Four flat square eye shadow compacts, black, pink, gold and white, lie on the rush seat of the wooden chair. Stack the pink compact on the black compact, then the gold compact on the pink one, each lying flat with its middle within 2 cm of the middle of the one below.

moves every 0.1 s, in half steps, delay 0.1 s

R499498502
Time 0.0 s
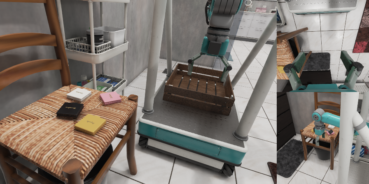C528 R562553386500600500593500464096

R493500502
R480504504
R459508510500506500500
R436512515500512500500
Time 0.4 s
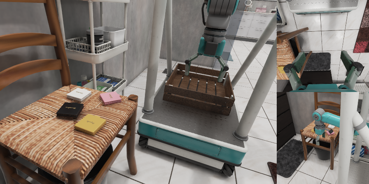C528 R557554387500600500593500462096

R420518518500516500500
R409520520499522502500
R405520521499526502500
R403520520501526503500
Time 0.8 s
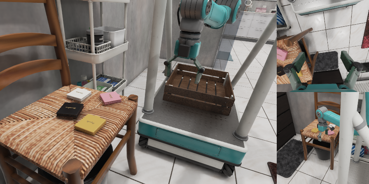C528 R537559391501600499585499448096

R403522520501526503500
R403522520501526503500
R403520520501526503500
R403520518501526503500
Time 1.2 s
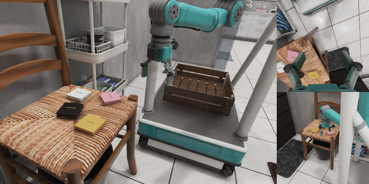C528 R518564395501600499575499434096

R403520518501526503500
R403522520501526503500
R405526521501526503500
R407530520501524503500
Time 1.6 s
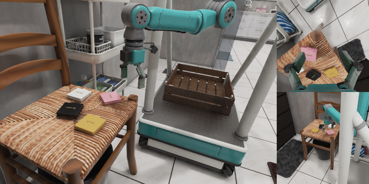C528 R494570399501600500558499419096

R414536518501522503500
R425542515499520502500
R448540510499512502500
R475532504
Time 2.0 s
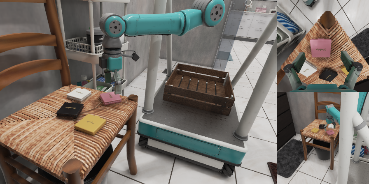C528 R478579403501600499547499412096

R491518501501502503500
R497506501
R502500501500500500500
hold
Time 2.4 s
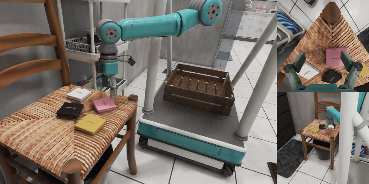C528 R477582403500600500546500411096

hold
R500498500
R499498497
R497498489
R494500475
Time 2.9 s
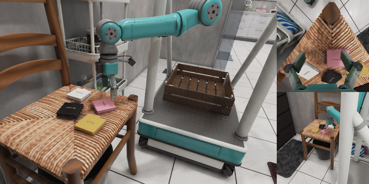C528 R477582402500600500546500411096

R489502452500498500500
R487506439
R487516445500498500500
R490524461
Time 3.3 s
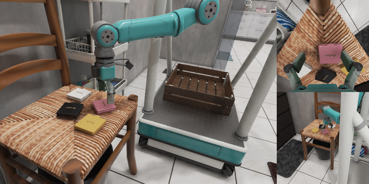C528 R474583393500600500547500412096

R496522480
R499516496497500501500
R502508501
hold
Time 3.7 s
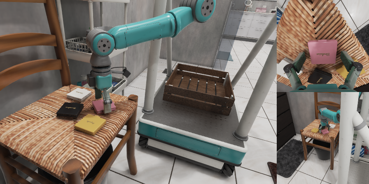C528 R473589387500600500548500412096

hold
R499498502500500500464
hold
hold
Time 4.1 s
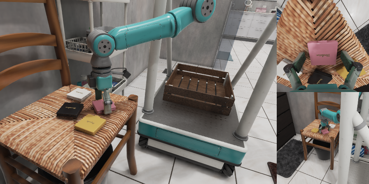C528 R473589387500600500548500412096

hold
hold
hold
hold
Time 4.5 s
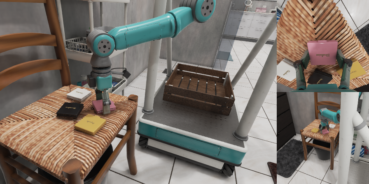C528 R473589387500600500548500412071

hold
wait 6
R502482501
R500464500
R489448496500508500500
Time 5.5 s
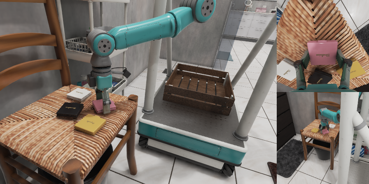C528 R473588387500600500548500412071

R472438491500518500500
R453452484500526500500
R439474480500534500500
R432488477500536500500
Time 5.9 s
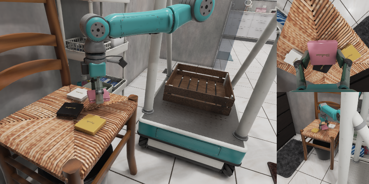C528 R467577385500600500536500407071

R430494477500536500500
R430496477500536500500
R434496478499534502500
R449500483499524502500
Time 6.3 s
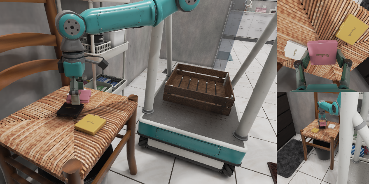C528 R451576380501600500509500400071

R466504489499512502500
R485502495
R496496499500502500500
hold
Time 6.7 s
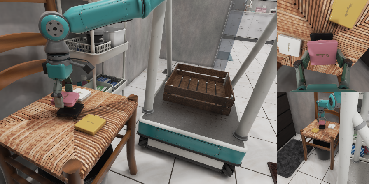C528 R443577377500600500497500400071

hold
R507506504
R513514506
R513522504
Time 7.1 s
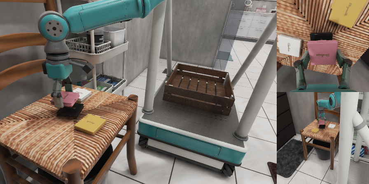C528 R443578377500600500496500400071

R508528503
R504524501
R501516503500500500525
R502506501
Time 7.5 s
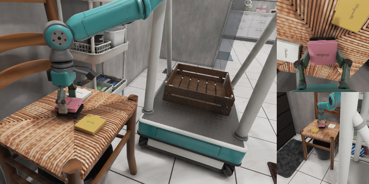C528 R445584378500600500496500400071

hold
R502500501
hold
hold
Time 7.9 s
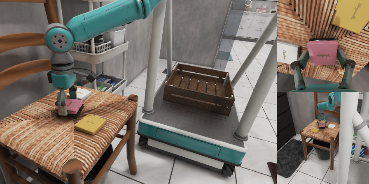C528 R445585378500600500496500400088

hold
hold
R501482503
R504468501499498502500
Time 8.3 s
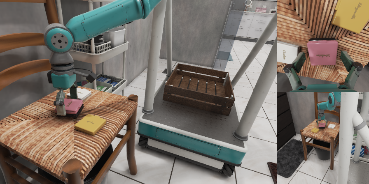C528 R445585378500600500496501400096

R513466492500492500500
R520468484500482500500
R523478482500474500500
R523490482500468500500
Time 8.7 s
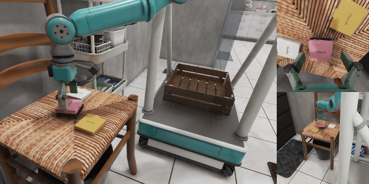C528 R448578375500600500506500400096

R523496482500466500500
R521498482498466499500
R521498482498464499500
R522498484500464500500
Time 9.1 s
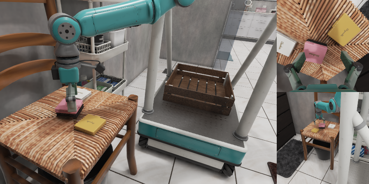C528 R452577371500600500532500405096

R522498484500466500500
R521500482500466500500
R521498482500466500500
R520498484500466500500
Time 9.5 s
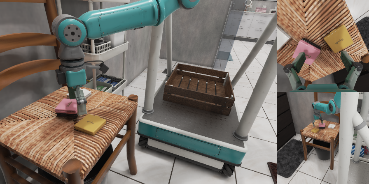C528 R457578367500600500557500418096

R520500484500464500500
R522502484500464500500
R522502484500466500500
R520502484500466500500
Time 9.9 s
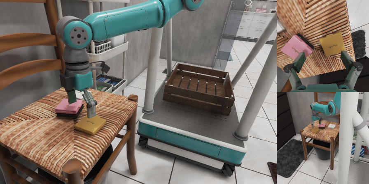C528 R462578363500600500579500439096

R519504481500466500500
R518508483500468500500
R516512489498474499500
R513516492498482499500
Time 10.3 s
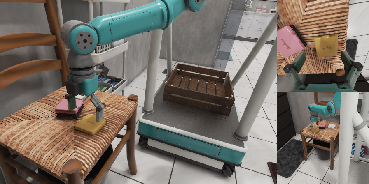C528 R466580359500600500591500458096

R508510496500492500500
hold
hold
R503512503500502500500
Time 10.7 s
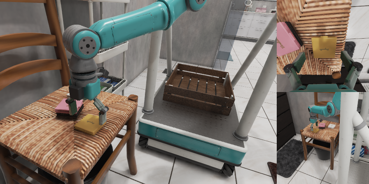C528 R467582358500600500593500463096

R507524504500504500500
R507526504
R505522504
R503512503
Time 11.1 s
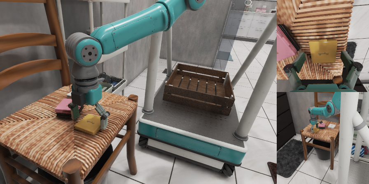C528 R468588359500600500592500461096

hold
hold
R500496500500500500464
R500498500
hold
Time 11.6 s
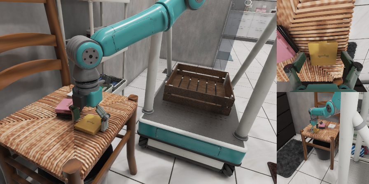C528 R468589359500600500592500461096

hold
hold
hold
hold
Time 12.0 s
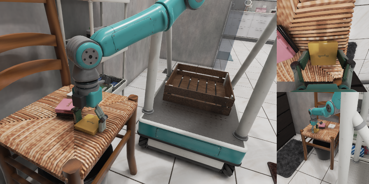C528 R468589359500600500592500461071

hold
hold
hold
R501482503
R499462502
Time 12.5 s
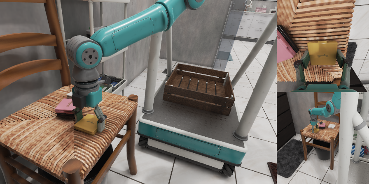C528 R468588359500600500592500461071

R491438508500492500500
R480422516500482500500
R455434535500474500500
R430460553500468500500
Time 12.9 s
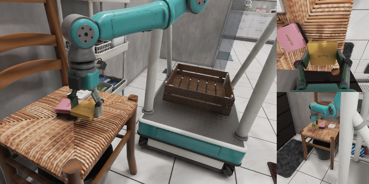C528 R464575362500600500595500470071

R422480558501466498500
R427494556500470500500
R446502541501480503500
R468504525501490503500
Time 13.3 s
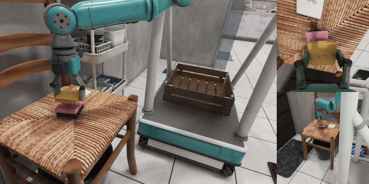C528 R447572374500600500600500495071

R485502512
R497498503500500500500
hold
hold
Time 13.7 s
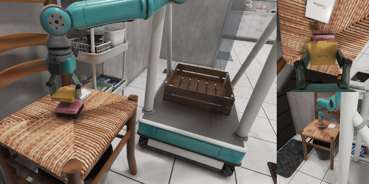C528 R445573376500600500600500496071

R502498501
hold
R501502503
R503508503
R503518503
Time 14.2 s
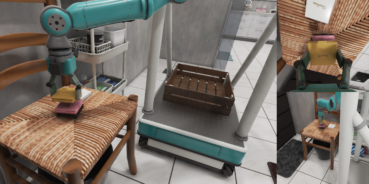C528 R445574376500600500600500496071

R503526503
R503526505
R503518503
R502510501500500500525
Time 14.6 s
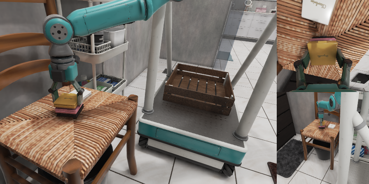C528 R446580377500600500600500496071

hold
R501500503
hold
hold
